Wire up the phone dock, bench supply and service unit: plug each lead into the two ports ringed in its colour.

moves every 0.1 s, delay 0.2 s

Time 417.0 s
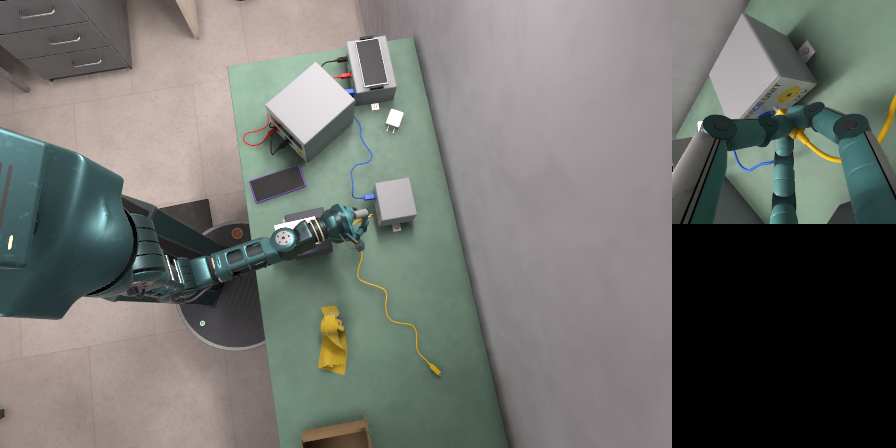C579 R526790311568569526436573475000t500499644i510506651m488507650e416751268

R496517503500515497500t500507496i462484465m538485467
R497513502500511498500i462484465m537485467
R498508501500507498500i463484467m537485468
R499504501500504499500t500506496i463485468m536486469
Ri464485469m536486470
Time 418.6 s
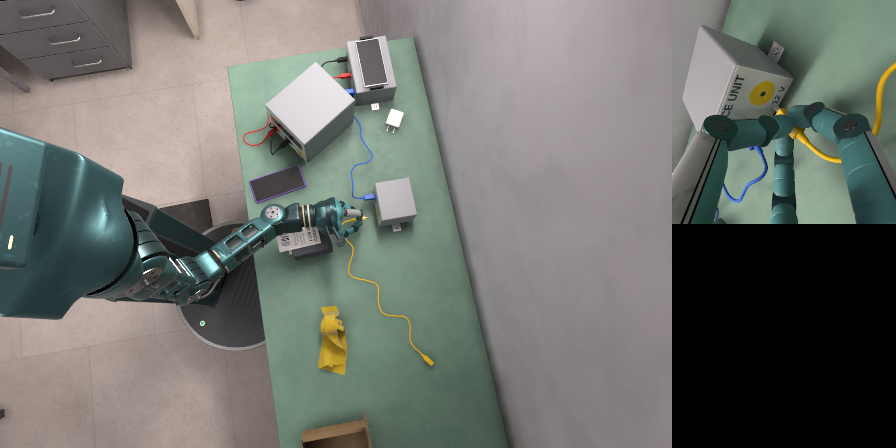C579 R524799313575565507435576493000t500499645i510506651m488507650e422751268

R510503503i466488473m534488474
R509503503501500499500i466488473m534488474
R507502503i466488473m534488474
Rt500502499i466488473m534488474
R501500500i466488473m534488474
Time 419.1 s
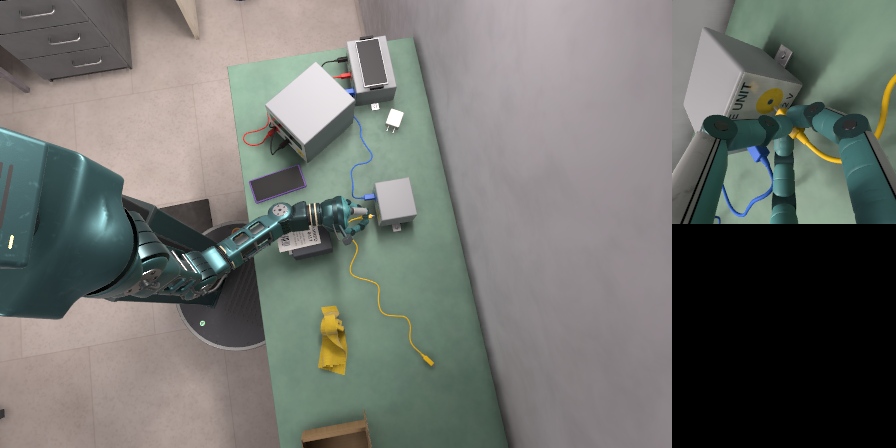C579 R529801314576564508436577493001t500499645i510506651m488507650e426752271

Ri466488473m534488474
Ri466488473m534488474
Ri466488473m534488474
R502500500i466488473m534489474
R503500501500500501500i466488473m533489474
R504500501i466488473m533489474
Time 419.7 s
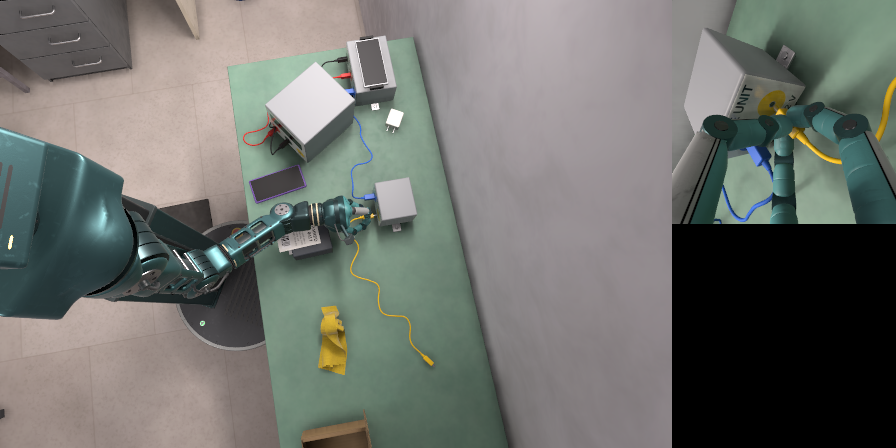C579 R530801315577564508437577493001t500499645i510506651m488507650e426752272

R503500500i466488473m534489474
R503500500i466488473m534489474
R503500500i466488473m534488474
R504500500i466488473m534489474
R504500500i466488473m534489474
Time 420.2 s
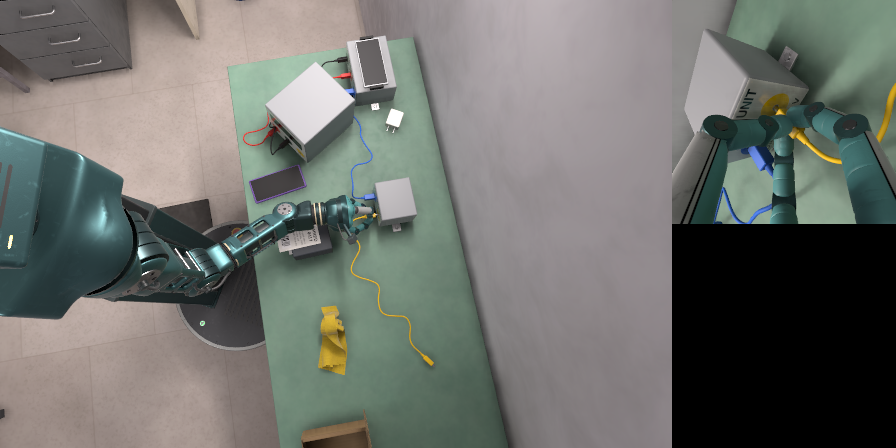C579 R531801315576565508436576493001t500499645i510506651m488507650e427752273

Ri466488473m534489474
Ri465488472m534488473
Ri465487472m535488473
Ri465487472m535488473
Ri465488472m535488473
R503499500i465488472m535488473
Ri465488472m535488473
R503499501i465488472m535488473
R503500501i465488473m535488473
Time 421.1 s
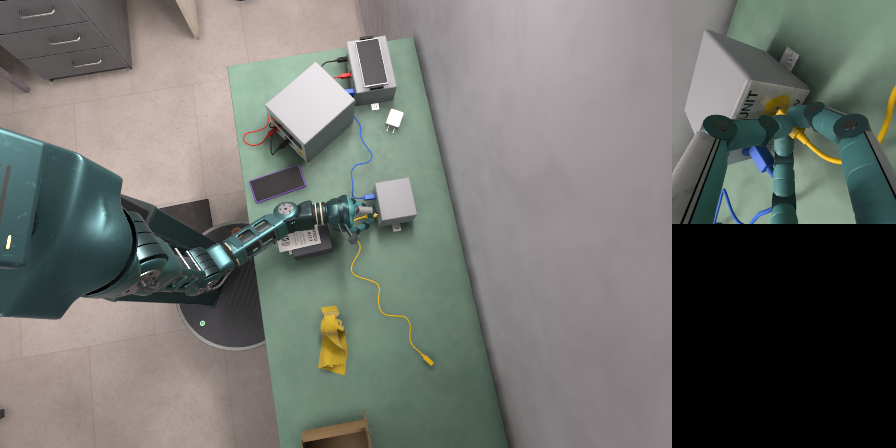C579 R532801315576565508436576493001t500499645i510506651m488507650e428752273

R503501501i465488473m534488473
R504501500i465488473m535488473
R504500499i465488472m535488473
R505500499i464487471m535488472
R505500500i464487471m535488472
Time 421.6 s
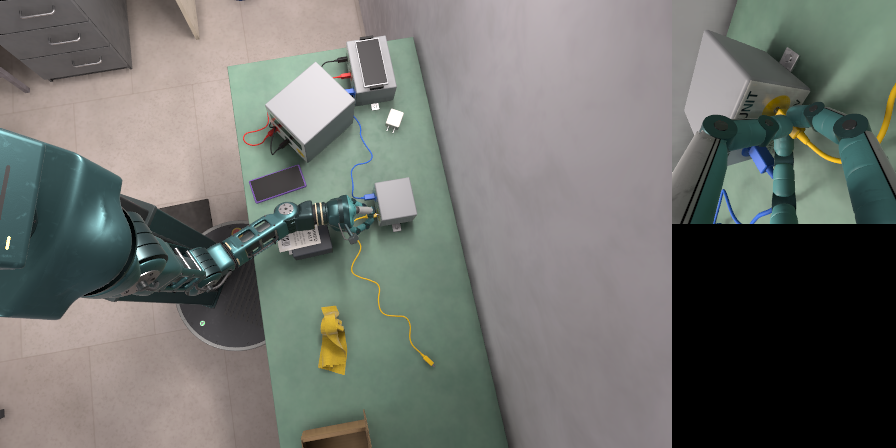C579 R532801315576565508436576493001t500499645i510506651m488507650e428752273

R505499501i465488471m535488472
Rt500503499i464487471m535488472
Ri464487471m535488472
Ri464487470m536488471
Ri465488472m535488472
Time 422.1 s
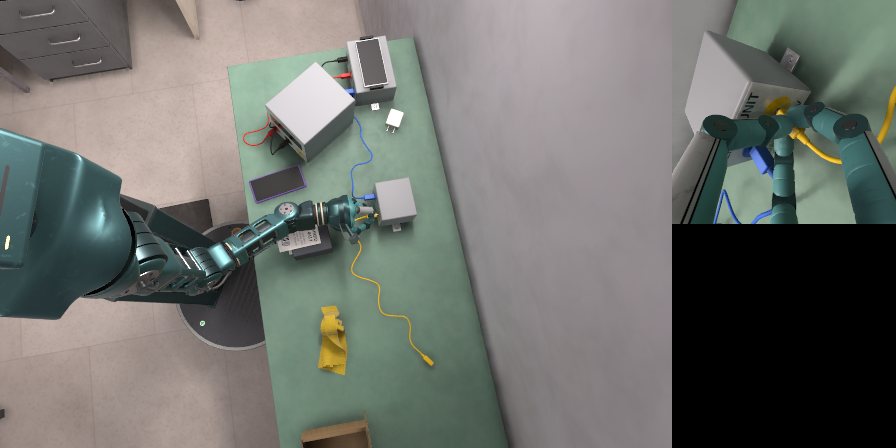C579 R532801315576565508436576493001t500499645i510506651m488507650e428752273

Rt500502499i473490482m527490482
R503500500t500501500i491497496m509497496
R502500500t500499500i501500500m499500500
Rt500498500
Rt500497500i501501499m499501499
Rt500497500i501501499m499501499
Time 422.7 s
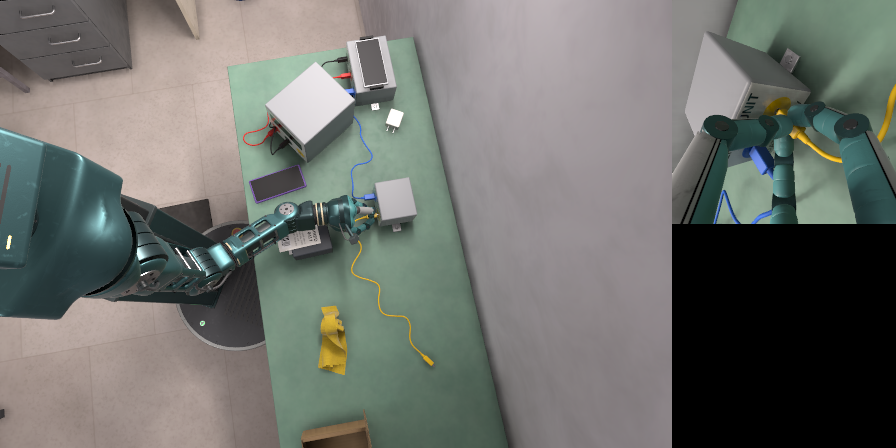C579 R532801315576565508436576493003t500499645i512507652m487508651e428752273

R499500500500499500500t500491503i505503500m496503500
R494502501500498501500t500487505i507504500m494504501
R490504502500497502500t500486506i506503501m495503502
R489504502500497502500t500490505i503502501m498501502
R490504501500497502500t500494503
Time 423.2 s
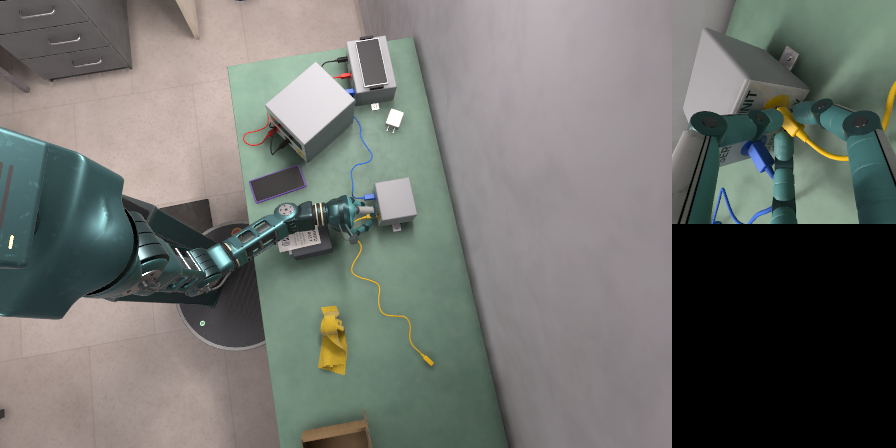C579 R531802315575565509435576492019t500488648i517510651m482511651e428752273

R494503501t500496501
Rt500498501
hold
Rt500499500
Rt500503500i497498500m504498500
R499500499t500505500i496498500m505497500
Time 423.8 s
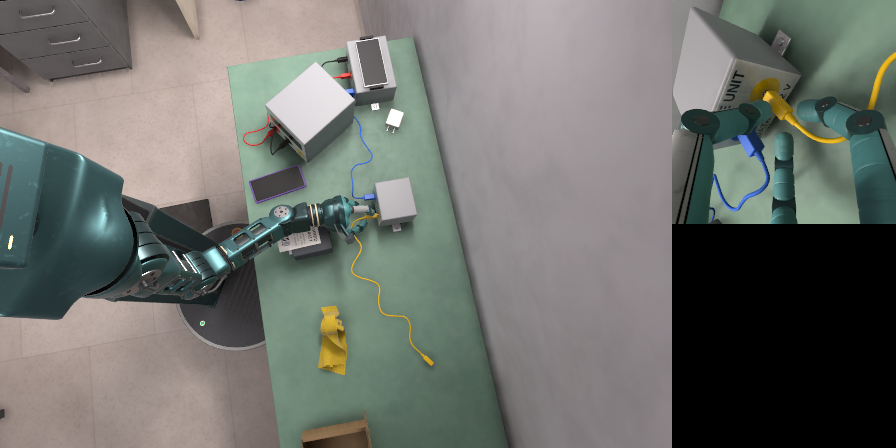C579 R528803316573567512434574490027t500479653i519511652m481511653e425752271

R498499498i496498500
Rt500505500i496498500m505497500
Rt500499500i496498500m505497500
Rt500499500i496497500m505497500
Ri500500499m505497500
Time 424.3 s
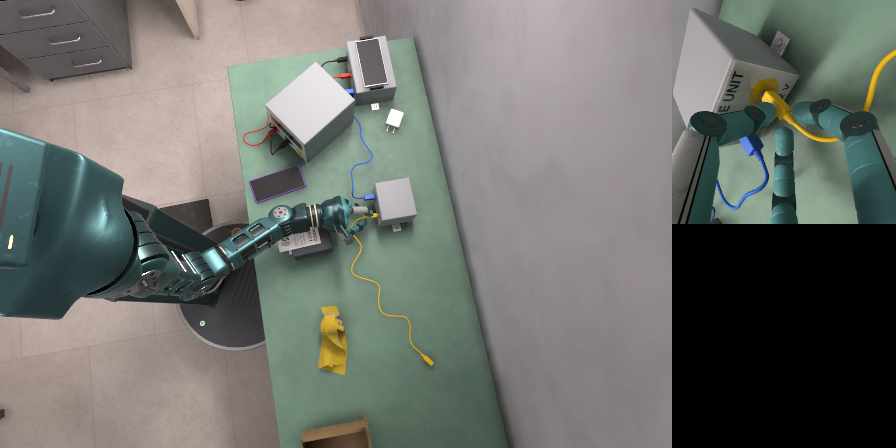C579 R527803316573567512434574490016t500483653i515509653m486508653e425752270

Rm505497500
Rm506497500
Rt500502499i498499499m502499498
Rt500507497i492495497m507496495
hold
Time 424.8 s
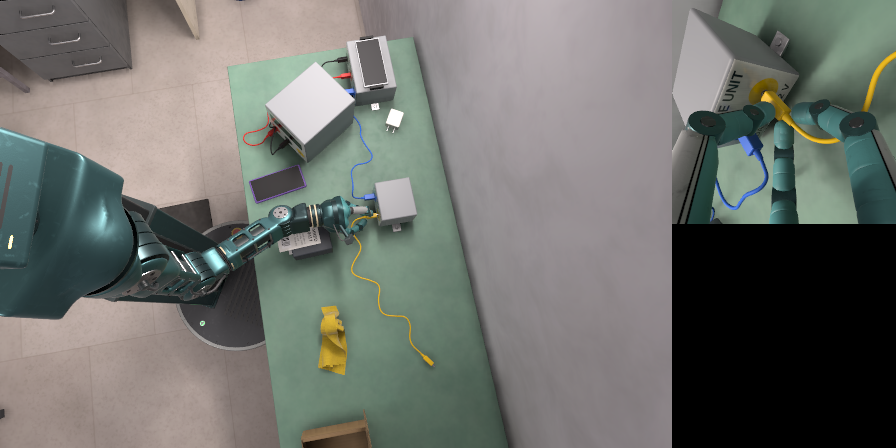C579 R527803316573567512434574490012t500482653i515508652m493504654e425752270

Rt500506498i491495497m507496496
Rt500506498i491495496m507496496
Rt500507497i490494495m509495495
Rt500508497i489494494m510494494
Rt500508496i488493493m511494493
Rt500509496i487492493m512493492
R501501500t500510495i486492492m513492491
R503500500t500510495i485491491m514492490
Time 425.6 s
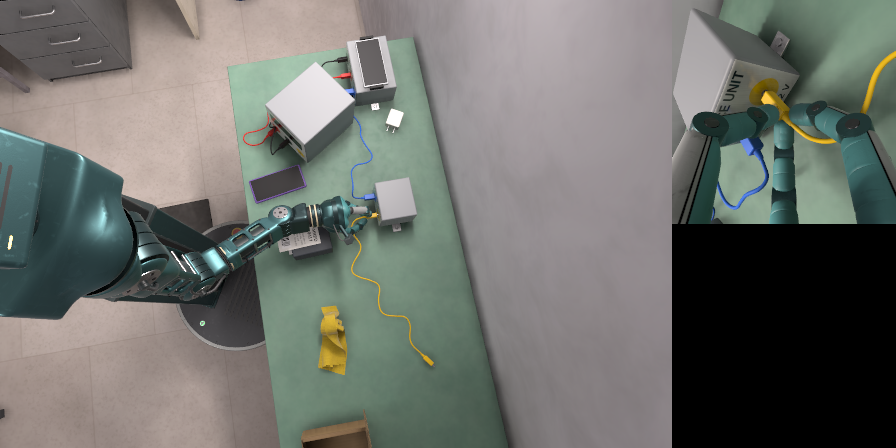C579 R527803316573567512434574490006t500486652i512507652m494503652e425752270

R505500501t500511495i484491491m515491490
R507500501t500512494i483490489m516491489
R509499502t500512494i482489489m517490488
R511499503t500513493i481489488m518490487
R511499503i480488487m519489486
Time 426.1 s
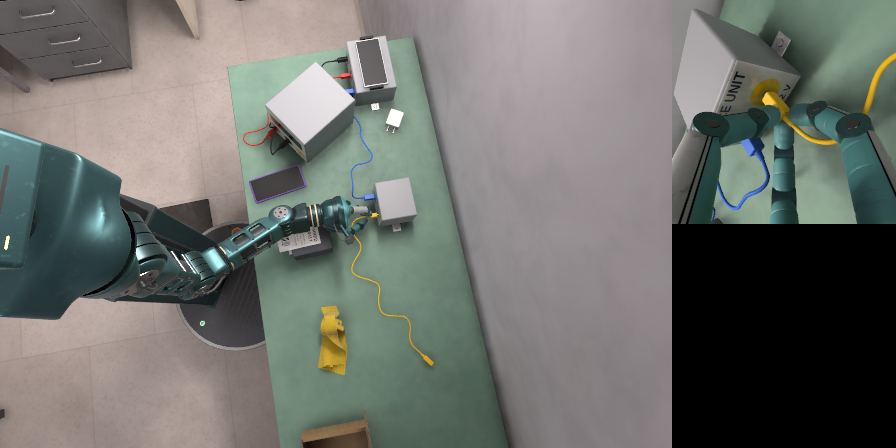C579 R528803316573567512434574490005t500487651i512507652m495503651e425752271

R509499502t500513493
R509498502t500514492i478488486m520489485
R509499503t500515492i478487485m521488484
R509500503i477487484
Rt500516491i476486483m522487483
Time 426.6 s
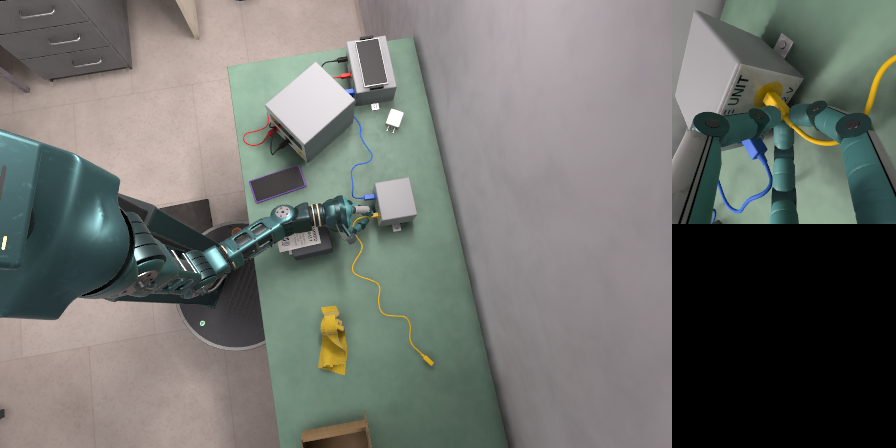C579 R529802316573567512434574490004t500488650i512507652m495503651e426752272

R509501502t500517491i475485483m523487482
R509500501
hold
hold
R509500502
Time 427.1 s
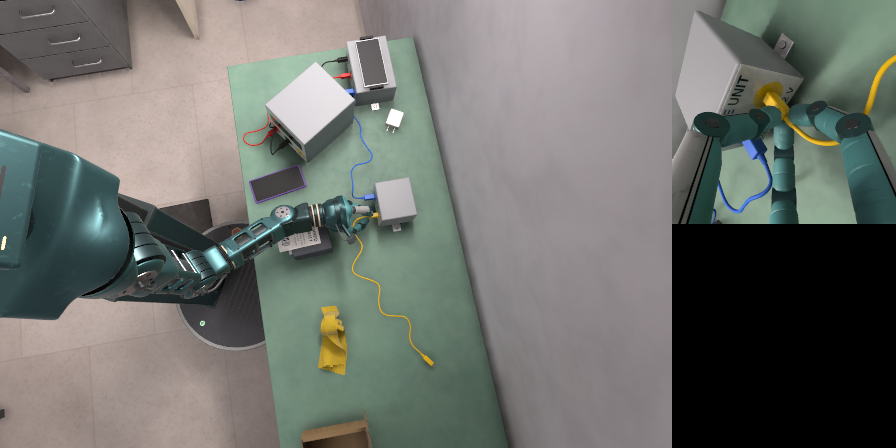C579 R529802316573567512434574489004t500488651i512507652m495503651e426752272

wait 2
R505500502
R501500501
R498500500
R497500500
R497500500t500514492i477487484m521488484
Rt500516491i476486482m523487482
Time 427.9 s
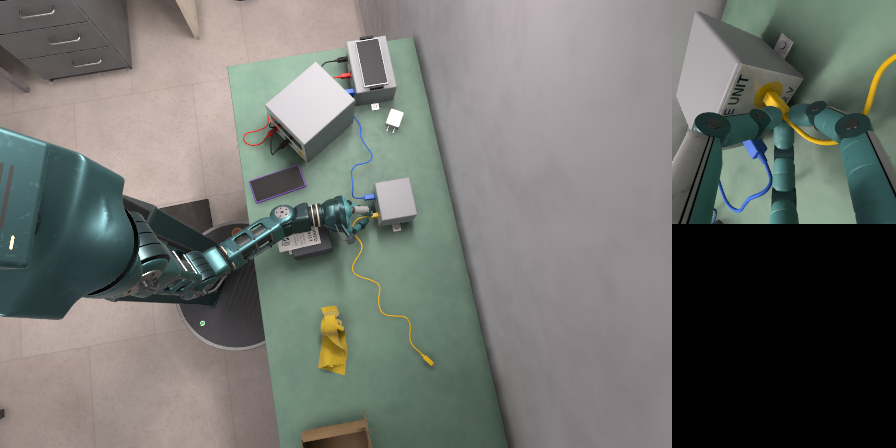C579 R529802316574567512434575490003t500489650i512507652m495503651e425752271

Rt500516490i474485481m524486481
hold
Rt500516491i475485482m523487481
R499501499t500509495i482489488m515491488
R500500500t500498500i495497496m499501497
Rt500489503i506503500m487507501
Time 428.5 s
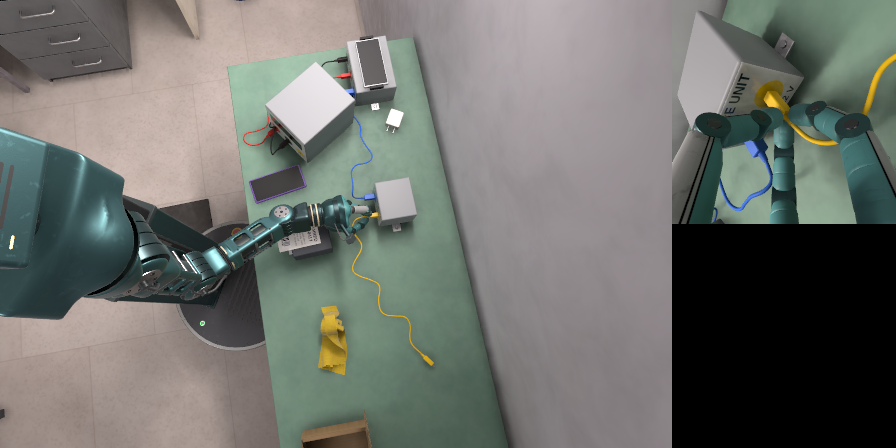C579 R528802316574566512434575490003t500490650i512507652m495503651e425752271

Rt500488503i507504500m485509501
Rt500488503i508504501m485509503
Rt500495501i505503501m493504501
R499498499t500499500i501501501m499501501
R497496499
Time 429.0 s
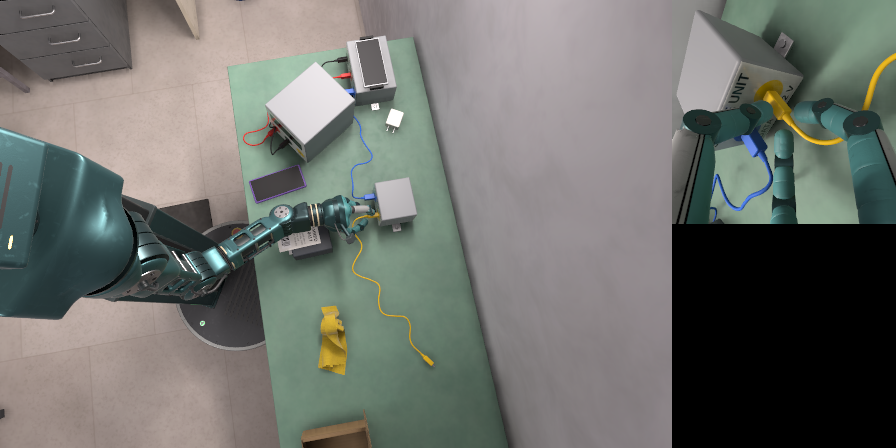C579 R528802316573567512434574490025t500478653i518510652m482510652e425752271

R493492499t500502500
R491489498t500501500
R488485498
R487484498
R488485498
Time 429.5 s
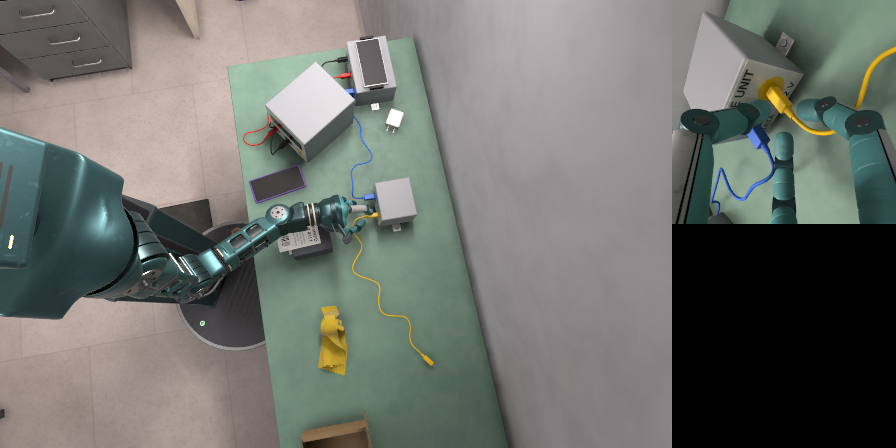C579 R526799315573567512434574490027t500478653i519511653m481511653e422751269

R490487498
R494493499
hold
R500500500
hold
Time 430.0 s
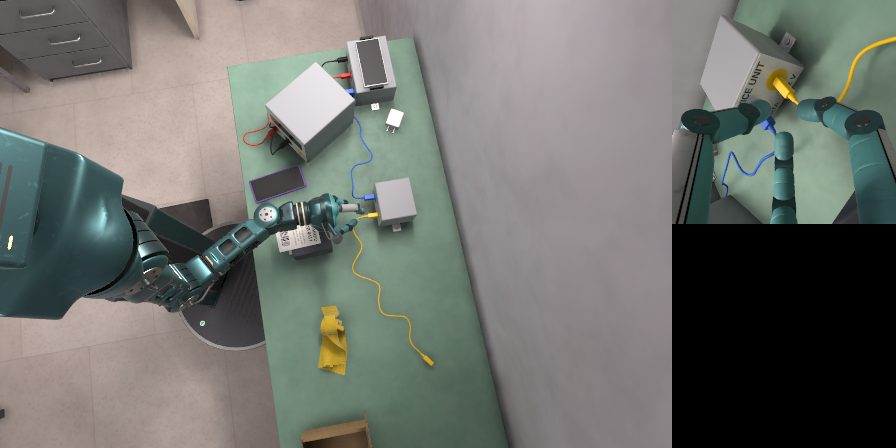C579 R520792314573567512434574490027t500478653i519511653m481511653e418751264

R501499499500501499500t500498500i502501500m498501500
R504495491500504499500
R509491482501507500500
R515489470501511500500
R520489461500514500500
R523490455500516500500
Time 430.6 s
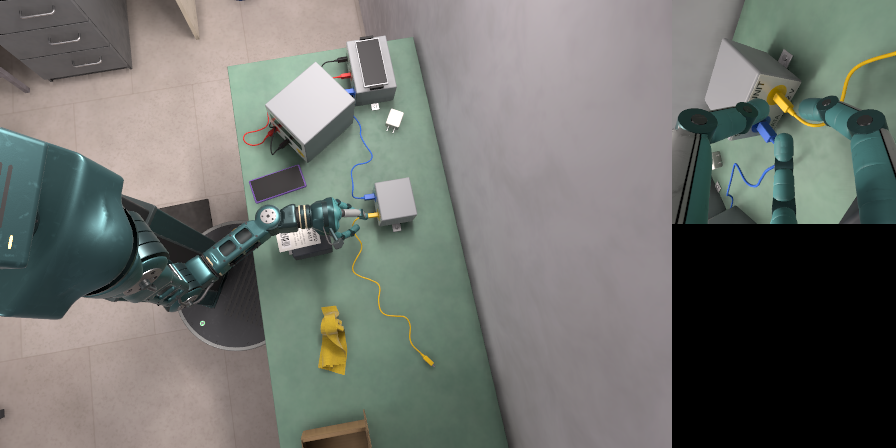C579 R523790309574566507434575496031t500476653i521512653m479512653e417751264

R524491453500516500500
R525492452499516501500
R524493452499516501500
R524493452500515500500
R525493451500515500500
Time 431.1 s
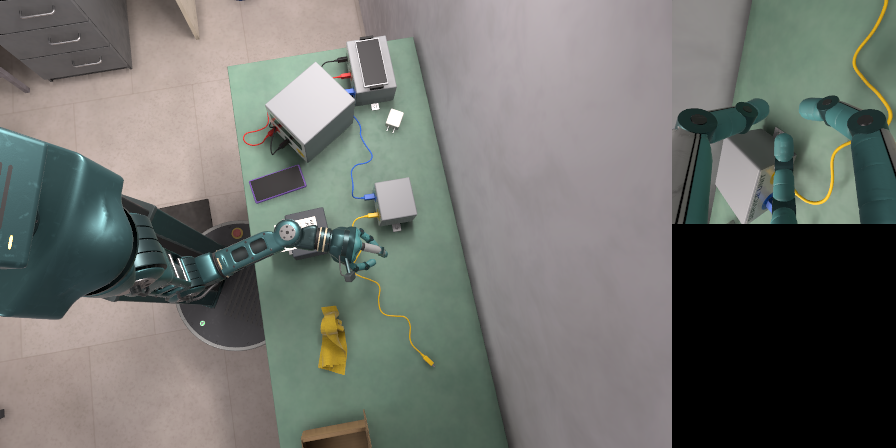C579 R535785284573567486434574514031t500476653i521512653m479512653e419751269

R524492452500515500500
R524492452499515500500
R524492452499514500500
R524491452500513501500
R524491451500513501500
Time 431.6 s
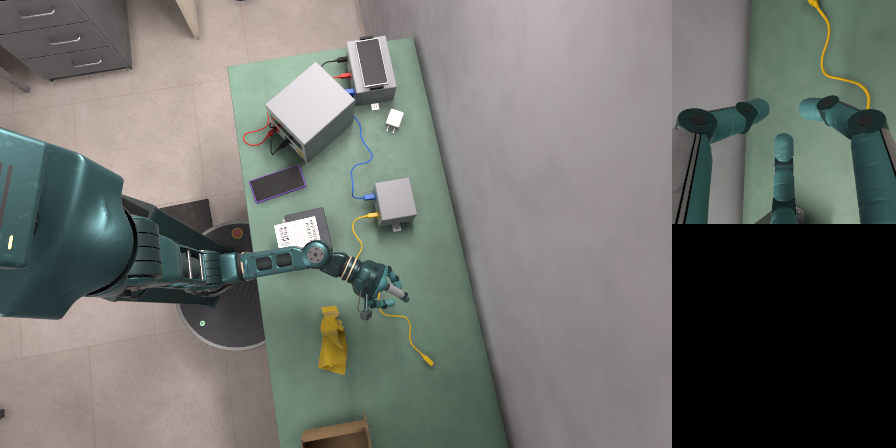C579 R547781257566567467440574532031t500476653i521512653m479512653e431752273

R524491452500513501500
R522492455500512501500
R520492459500510501500
R515494468500508501500
R510495478500506500500
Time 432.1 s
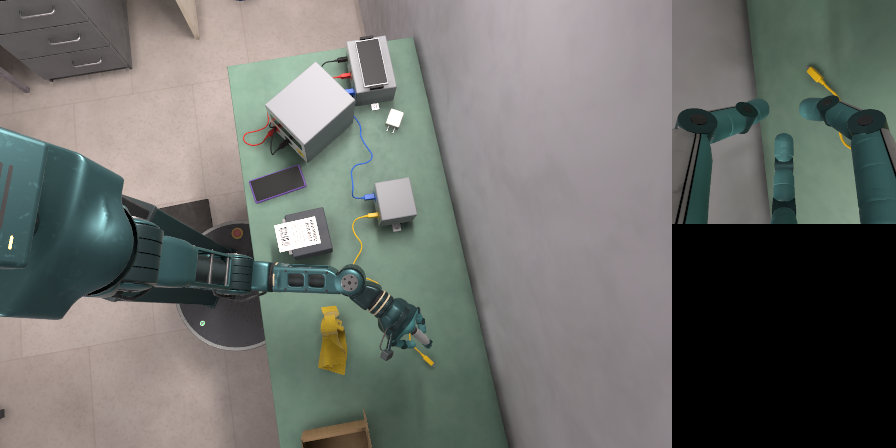C579 R558777230555569453448573545031t500476653i521512653m479512653e450749271

R505497489
hold
hold
hold
hold
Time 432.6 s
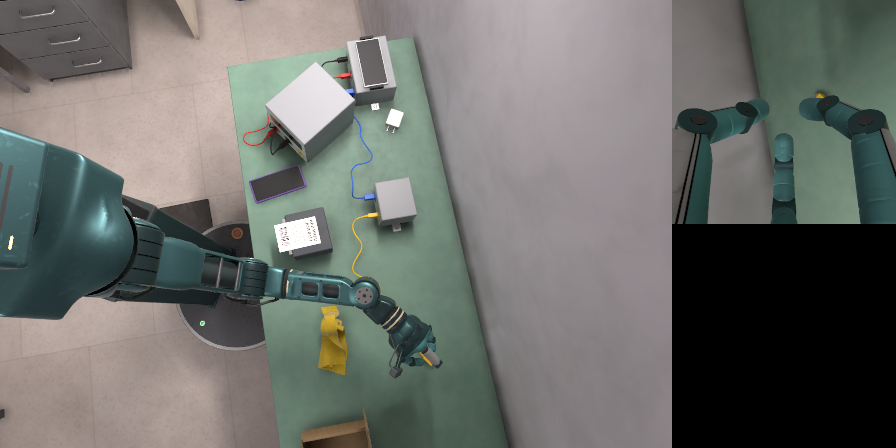C579 R562775222552569450451572549031t500476653i521512653m479512653e458746268

hold
R500502500
R500508500e500507500
R500515500e500516500
R500522500e500521500
R500527500e500521500
